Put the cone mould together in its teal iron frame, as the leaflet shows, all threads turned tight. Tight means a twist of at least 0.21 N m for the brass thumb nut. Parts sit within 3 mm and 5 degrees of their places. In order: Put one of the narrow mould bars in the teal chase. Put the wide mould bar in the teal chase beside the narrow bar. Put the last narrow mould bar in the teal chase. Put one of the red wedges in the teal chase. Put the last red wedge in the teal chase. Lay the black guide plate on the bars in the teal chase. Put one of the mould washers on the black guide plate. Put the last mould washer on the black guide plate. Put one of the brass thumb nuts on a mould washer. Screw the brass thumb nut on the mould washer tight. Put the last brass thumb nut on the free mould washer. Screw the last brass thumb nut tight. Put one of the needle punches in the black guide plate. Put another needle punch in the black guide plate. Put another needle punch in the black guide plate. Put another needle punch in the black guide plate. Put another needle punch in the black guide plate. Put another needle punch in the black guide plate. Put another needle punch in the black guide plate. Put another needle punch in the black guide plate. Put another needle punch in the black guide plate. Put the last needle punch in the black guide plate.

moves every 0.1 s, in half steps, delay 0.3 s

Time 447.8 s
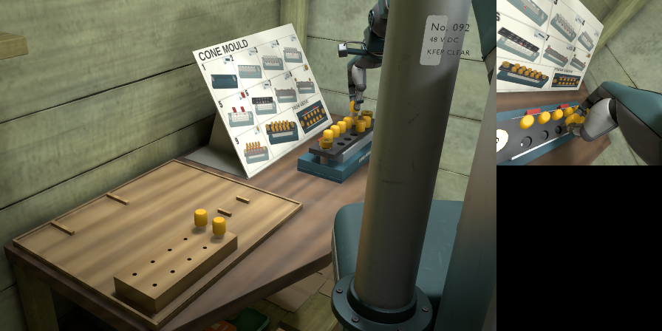C526 R562592523500600499493501600008t515531624i516562625m506545563e573489423

R500498500500500500500
hold
R500502500
R502518499
R503534497
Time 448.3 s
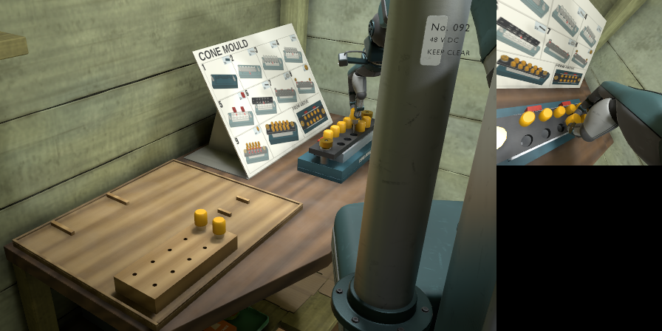C526 R563596523500600500494500600008t515531624i516562625m506545563e573490424

R502540499
R500534498
R500526498
R500522500
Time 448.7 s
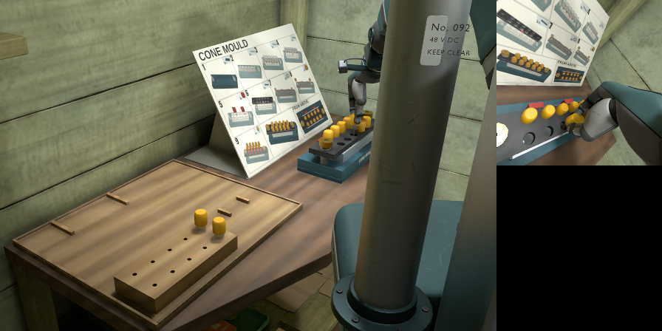C526 R563600523500600500494500600008t515531624i516562625m506545563e573491426

R500512500
hold
hold
R500502500
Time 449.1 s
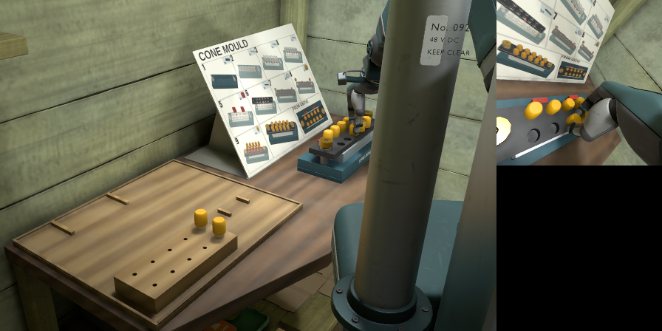C526 R563606523500600500494500600008t515531624i516562625m506545563e573494429

hold
Rt501506498i501494498
Rt500501500i500501500
Rt500498500i500502500
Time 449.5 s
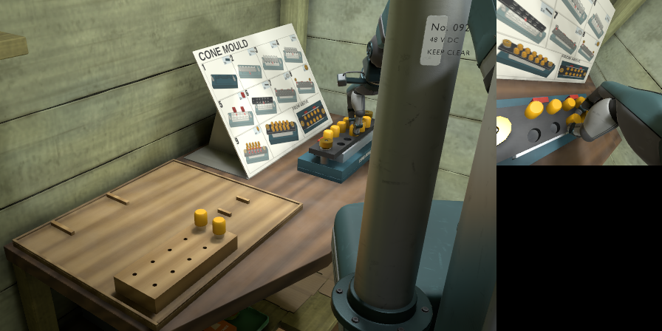C526 R563606523500600500494500600008t515531624i516562625m506545563e573495429

Rt500496500i500504500
hold
Rt500498500
Ri500501500m500499505
Rm500498507
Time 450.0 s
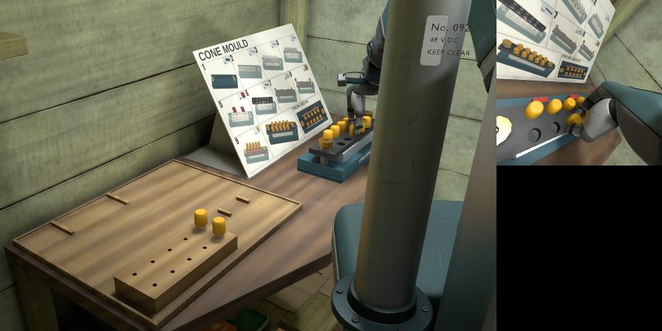C526 R563606523500600500494500600012t515528624i516565625m506545563e573495429

Rm500498507
Rm500500505
Ri499500500m500501504
Rm500500502
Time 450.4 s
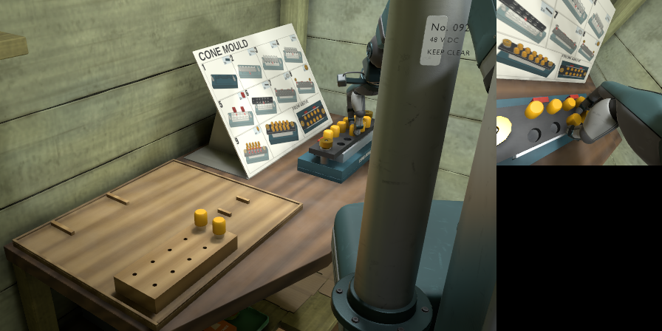C526 R563606523500600500494500600014t515526624i516567625m506543568e573495429

Rm500500502
hold
R500496500m500501501
R500476500m500501501
R497458495
R483452477500496500500
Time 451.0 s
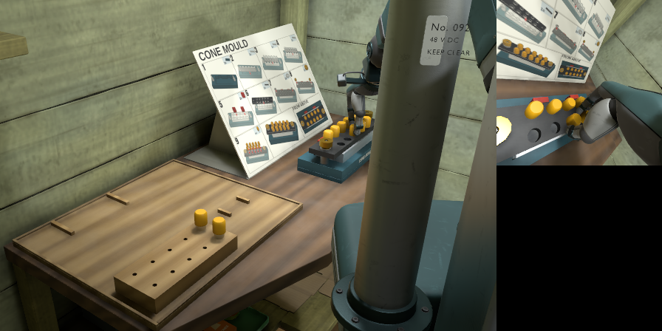C526 R563606523500600500494500600014t515526624i515568625m506543573e573495429

R464460454500492500500
R448478432500488500500
R437496419500486500500
R430506413500484500500
